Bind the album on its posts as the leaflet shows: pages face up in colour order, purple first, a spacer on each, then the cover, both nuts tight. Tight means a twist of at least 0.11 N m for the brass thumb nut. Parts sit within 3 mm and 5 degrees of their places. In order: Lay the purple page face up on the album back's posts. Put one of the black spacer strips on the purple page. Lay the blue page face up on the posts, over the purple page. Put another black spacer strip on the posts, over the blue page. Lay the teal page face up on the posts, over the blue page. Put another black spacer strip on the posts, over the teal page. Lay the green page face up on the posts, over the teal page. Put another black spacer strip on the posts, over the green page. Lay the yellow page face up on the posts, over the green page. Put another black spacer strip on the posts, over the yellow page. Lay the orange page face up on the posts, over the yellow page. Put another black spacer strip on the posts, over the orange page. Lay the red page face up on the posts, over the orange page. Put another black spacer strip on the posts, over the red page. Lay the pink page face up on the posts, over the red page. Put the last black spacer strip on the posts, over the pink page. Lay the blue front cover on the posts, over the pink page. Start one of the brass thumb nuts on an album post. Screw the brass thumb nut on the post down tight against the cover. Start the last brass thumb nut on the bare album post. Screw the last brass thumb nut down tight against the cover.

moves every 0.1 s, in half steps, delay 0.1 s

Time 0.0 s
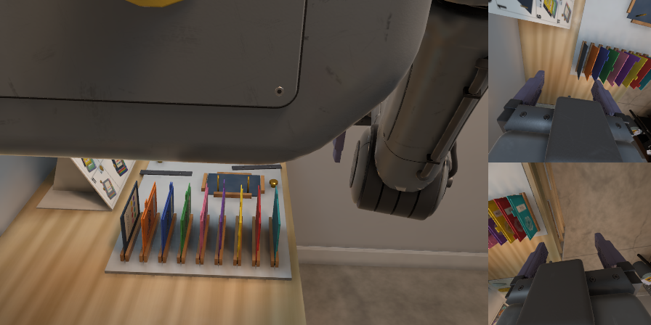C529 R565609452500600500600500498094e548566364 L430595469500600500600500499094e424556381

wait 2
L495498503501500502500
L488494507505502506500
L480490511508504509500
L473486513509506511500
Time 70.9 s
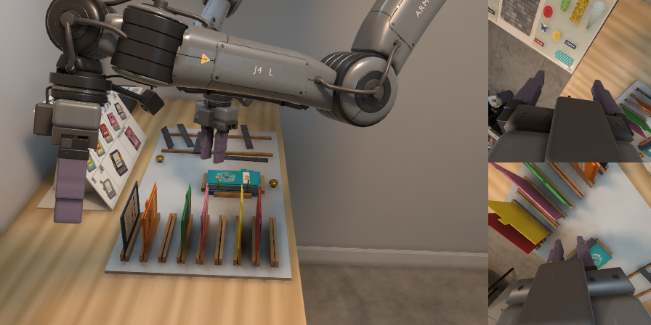C529 R487634490493597478418507556029e488554583 L452585367490593464470531590094e542556404

R468502434488440511500
R473506431491448510500
R478508443493460508500
R485506460494476505500
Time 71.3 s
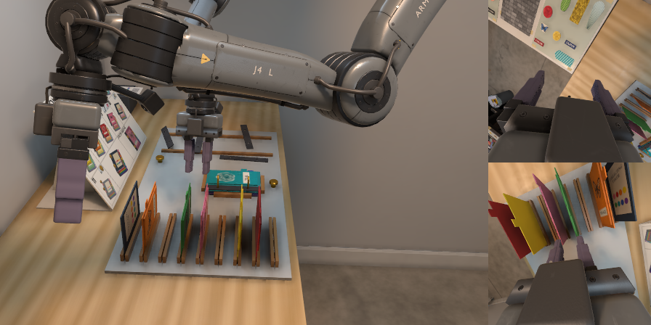C529 R479634474498594467400501510029e479553571 L452585367490593464470531590094e542556404

R494506479498488501500
hold
hold
hold
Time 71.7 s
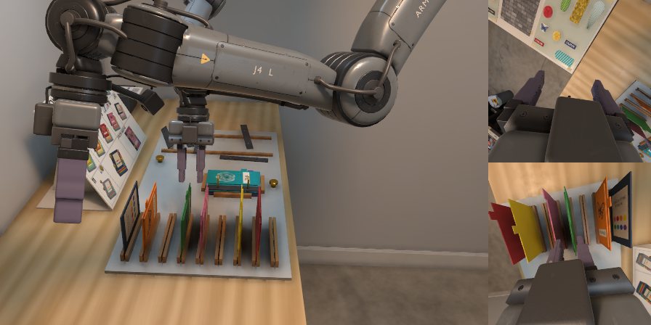C529 R477635470500594466400500501029e478553569 L452585367490593464470531590094e542556404

hold
hold
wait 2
R494512494
R488524490
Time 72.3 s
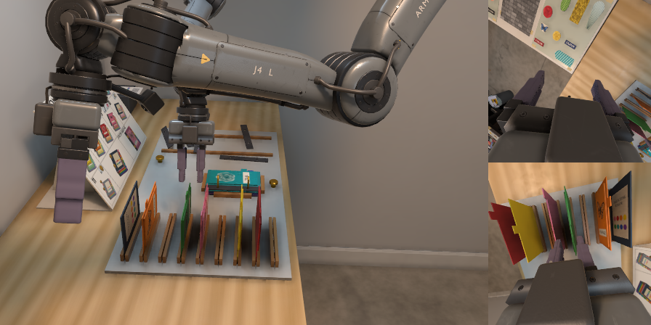C529 R477635470499594466400500501029e479553569 L452585367490593464470531590094e542556404

R491536489
R495544490
R498538493
R499524498
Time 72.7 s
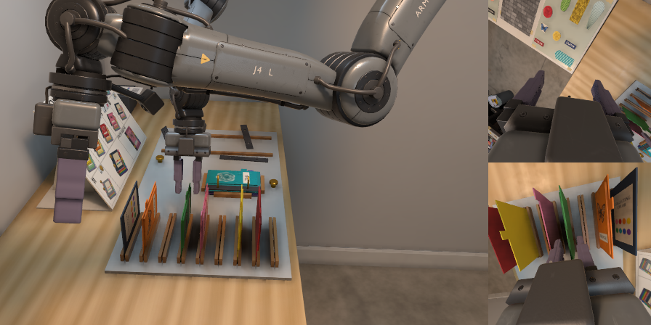C529 R476643468500594466400500501029e480555565 L452585367490593464470531590094e542556404

R500510500
hold
hold
hold
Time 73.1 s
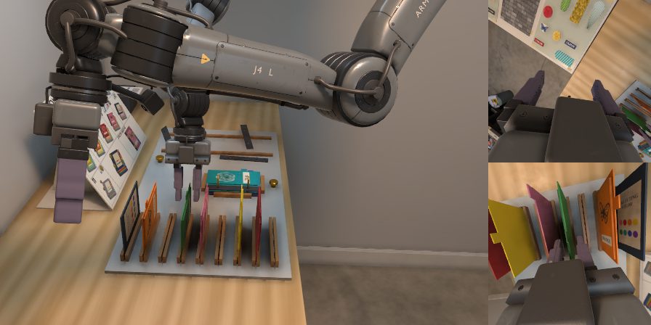C529 R476646467500594466400500501029e480556564 L452585367490593464470531590094e542556404

R500500500500500500471
hold
hold
hold
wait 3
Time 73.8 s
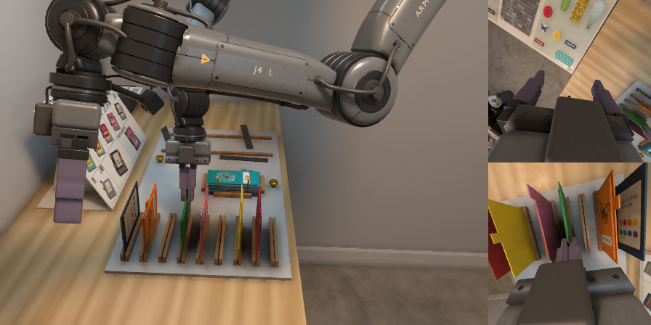C529 R476646467500594466400500501004e480556564 L452585367490593464470531590094e542556404

hold
R499490504
R499472510
R499448525
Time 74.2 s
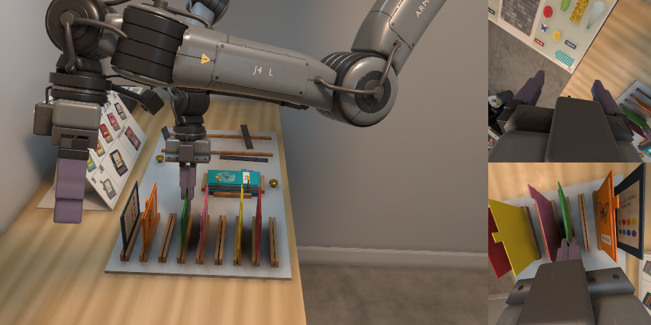C529 R476644468499594466400500501004e480556565 L452585367490593464470531590094e542556404

R500424542e480468550
R501416565
R500424588
R505444606499504496500
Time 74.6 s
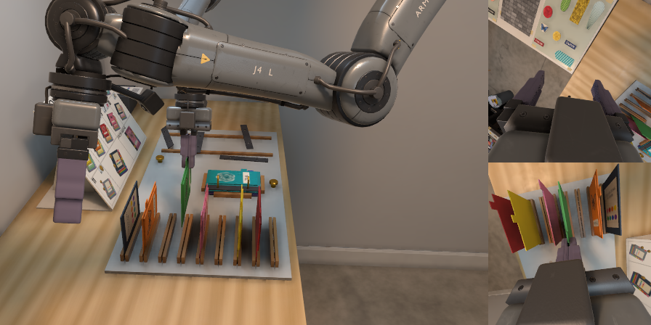C529 R475626482499594465400499502004e477547581 L452585367489593464470531590094e542556404

R507466615494508492500
R515482615486516485500
R526492613476528476500
R535496603468536469500
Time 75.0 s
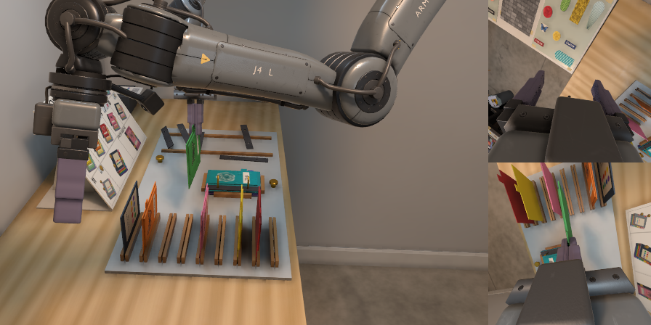C529 R479621507504590456402512514004e484530607 L452585367489593465470531590094e542556404

R539498590462542465500
R540500575461544463500
R539504562461544463500
R540510552461544463500
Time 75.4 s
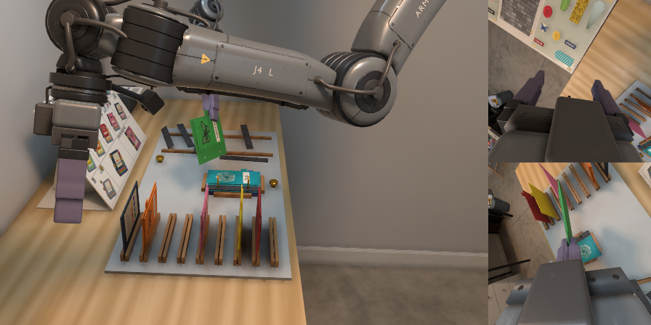C529 R488621524508572431418544536004e493514620 L452585367489593465470531590094e542556404

R541514544462544465500
R542516534463546464500
R539520522463546464500
R538526512463544464500
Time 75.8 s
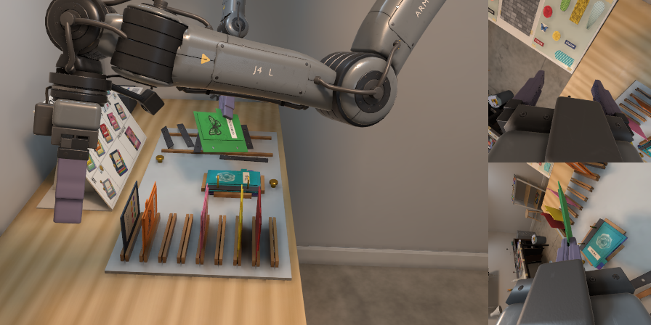C529 R497624531497548412448574542004e501519622 L452585367489593465470531590094e542556404

R537532503461544465500e567582485
R534540500462544465500
R532550497463544464500
R527558500468538469500
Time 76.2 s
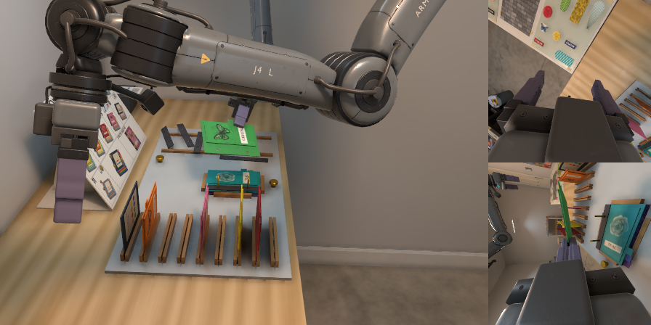C529 R504633532477525406484595529004e519538617 L452585367489593465470531590094e542556404

R519562500476530476500
R509550499486520483500
R502530499494510492500
R499516502
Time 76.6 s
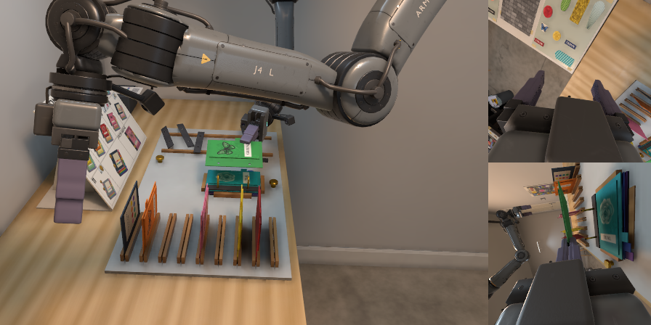C529 R507643532465516408500598517004e533550608 L452585367490593464470531590094e542556404

hold
hold
hold
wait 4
R500508500
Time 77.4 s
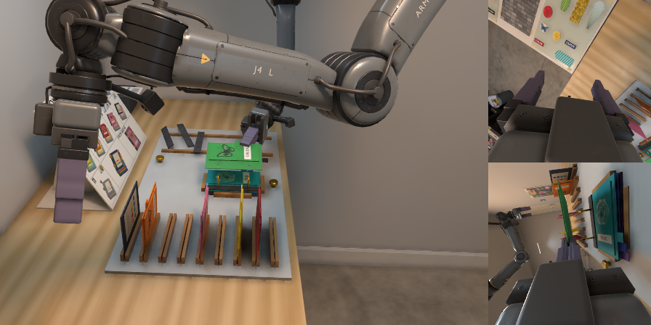C529 R507644532465517408500598518004e534551606 L452585367490593464470531590094e542556404

R500518500498500499500
R499528498
R499532498498502501500
R501528498500502500500
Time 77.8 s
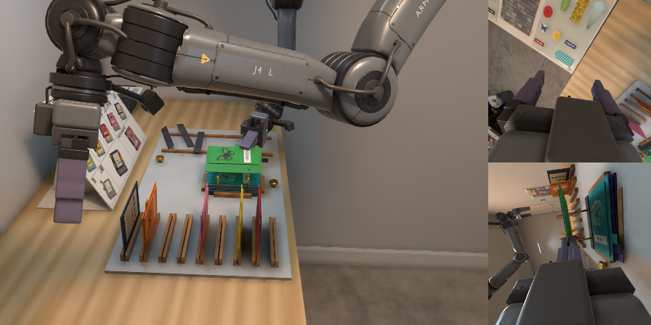C529 R507648532465516408501599517004e535554603 L452585367490593464470531590094e542556404

R502524499504500499500
R498522501508500500500
R499524498513500500500
R501518496513500500500
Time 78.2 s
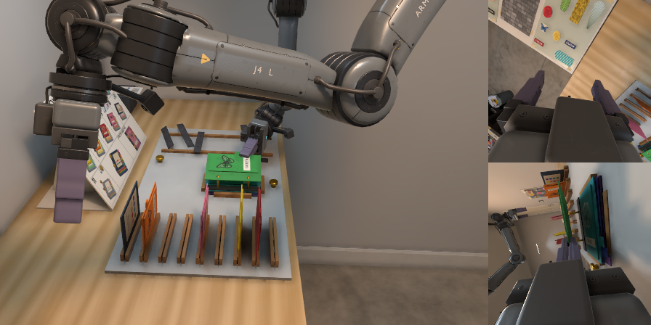C529 R507653532464517408500598519004e536558598 L452585367489593464470531590094e542556404

R501512498511500499500
R500508500
hold
hold
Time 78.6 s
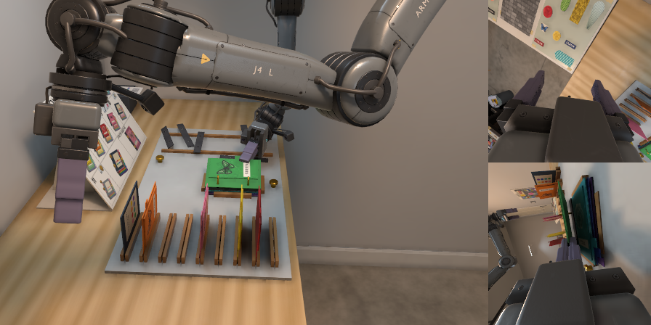C529 R507657531464524410501597526004e535558599 L452585367490593464470531590094e542556404

hold
R500498500500500500525
hold
R500500500
hold
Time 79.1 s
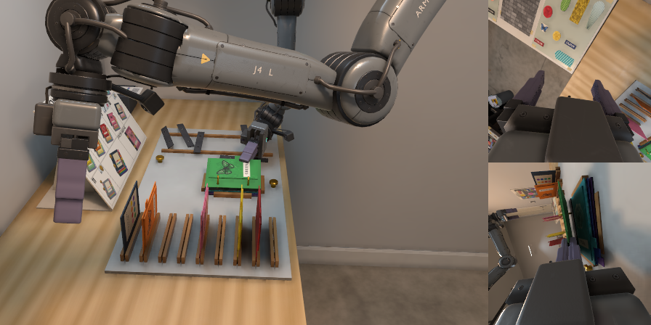C529 R507656531464524410501597526004e535557599 L452585367490593464470531590094e542556404

hold
hold
hold
hold
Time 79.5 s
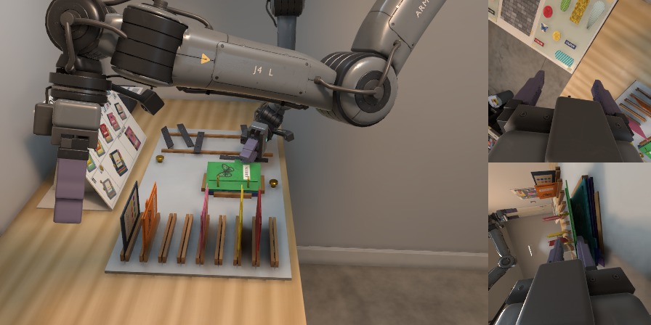C529 R507656531464524410501597526029e535558599 L452585367490593464470531590094e542556404

R501498504
R500498513
R500492527501496502500
R502482540506490506500
R505476552517478512500
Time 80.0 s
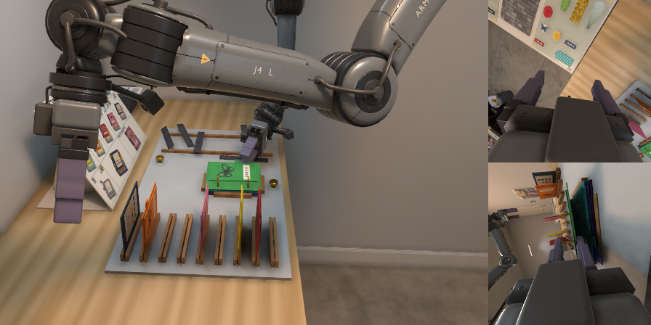C529 R507655535466525409499596527029e533554603 L452585367490593464470531590094e542556404

R507476559530462520500
R507480561538448526500
R511490560545440531500
R515498561549436532500
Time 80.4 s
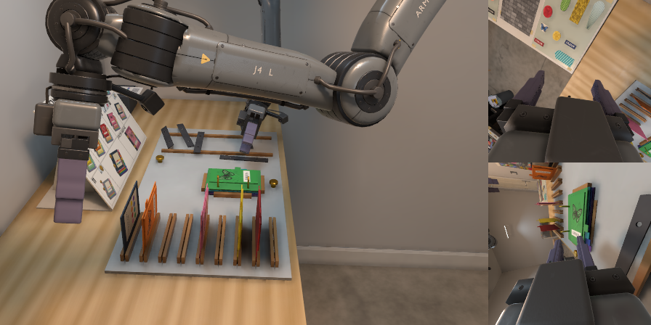C529 R509651548489543410473585545029e513538616 L452585367490593464470531590094e542556404

R514502565551434532500
R509506566551432532500
R507508565549432532500
R507508565549432532500
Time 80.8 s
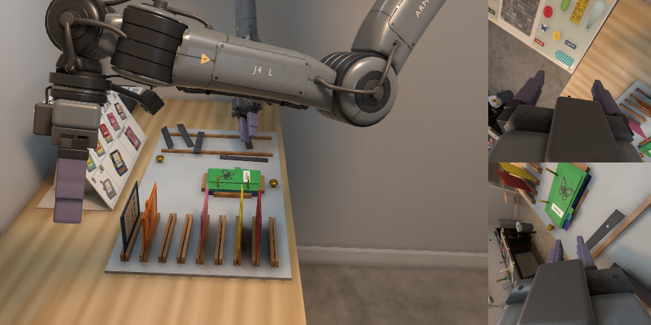C529 R511651560511571430436559549029e500524619 L452585367490593464470531590094e542556404

R505508566551434532500
R500510567550434534500
R498510568550434534500
R497514566547438531500e492506493
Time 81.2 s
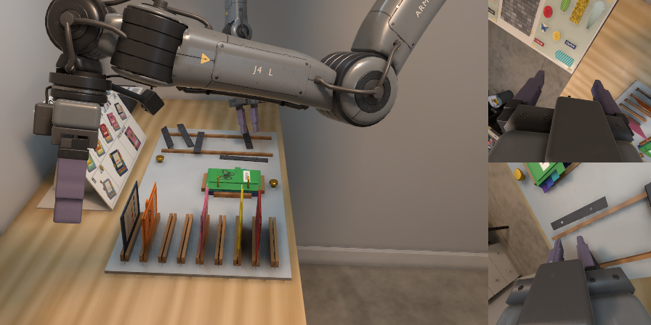C529 R512653577515596475404520519029e495515621 L452585367490593464470531590094e542556404

R494520561542444527500
R494524548533458521500
R499522531521474513500
R498514514508488507500
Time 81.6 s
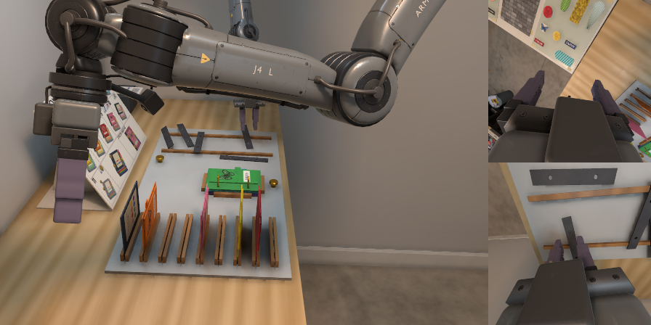C529 R511657589501600506401502486029e495520619 L452585367490593464470531590094e542555404

R498506506
hold
hold
hold
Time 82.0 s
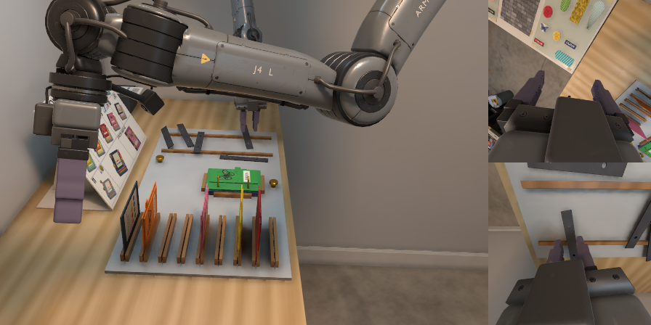C529 R511658591499600508402500482029e495520619 L452585367490593464470531590094e542555404

hold
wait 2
R499514498504502501500
R497528495508502502500
R497538495508502500500
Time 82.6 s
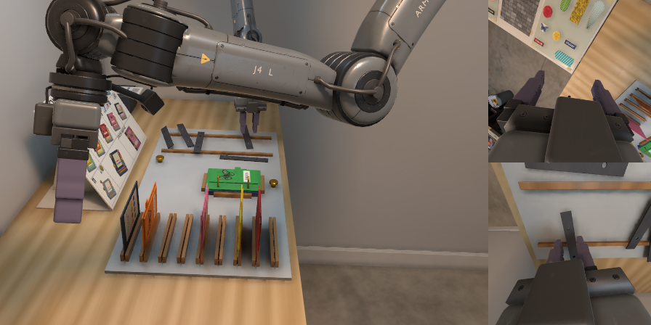C529 R511661590498599510401500484029e495524617 L452585367490593464470531590094e542555404

R499540502
R499530504502502501500
R501518502
hold
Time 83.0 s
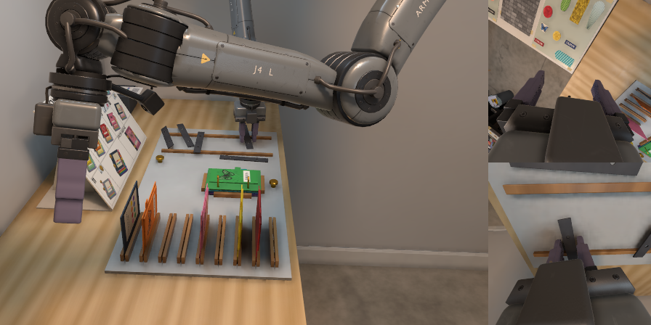C529 R511668590498599513401500485029e496530614 L452585367490593464470531590094e542555404

hold
R500500500
hold
R500500500500500500471
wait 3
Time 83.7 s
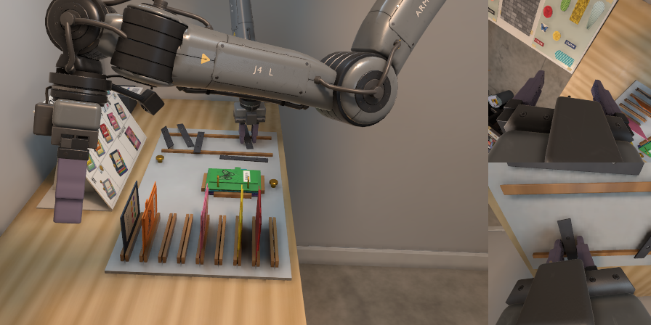C529 R511668590498599513401500485029e496530614 L452585367490593464470531590094e542555404

hold
hold
R500498500
R499484496500502500500
R497468489500506500500
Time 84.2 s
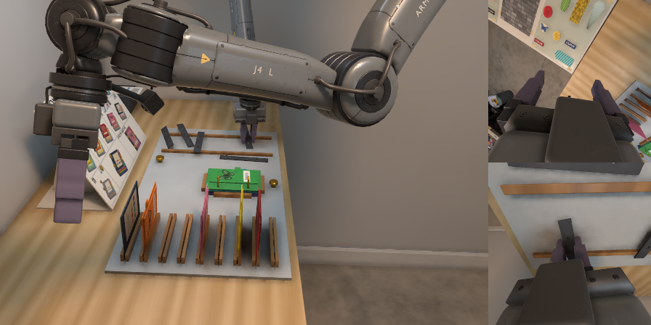C529 R511668590498599513401500485021e496529615 L452585367490593464470531590094e542555404

R492452470498518499500
R490440445498532499500
R485444418498550501500
R480458400496564501500
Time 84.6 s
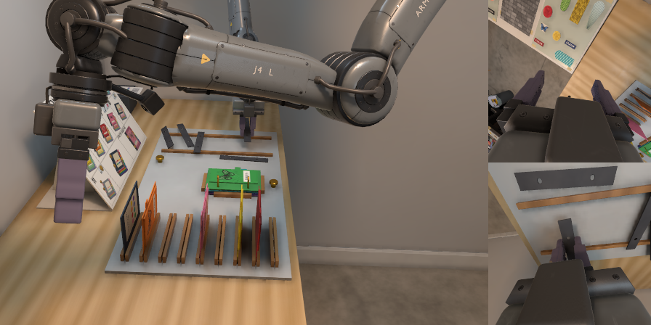C529 R509658583500599512400500498021e494524617 L452585368490593464470531590094e542555404

R480474387494574500500
R479486385496578501500
R479496383495580503500e490558457
R478500382495580503500
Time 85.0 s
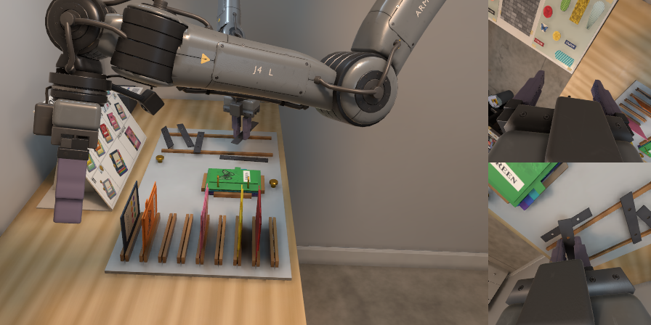C529 R504651557504600506417500556021e492532610 L452585367490593464470531590094e542556404

R476500382497580503500
R478500382496578505500
R477504384498574506500
R478508393499570504500
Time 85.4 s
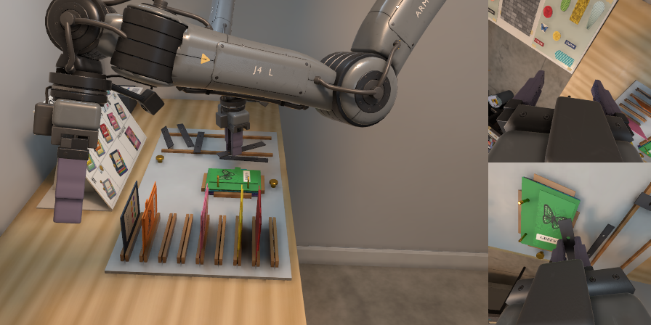C529 R499651531503600501463500593021e493548597 L452585367490593464470531590094e542556404

R480512408499556504500
R487516433499538504500
R491514460499520502500
R495510482500508500500
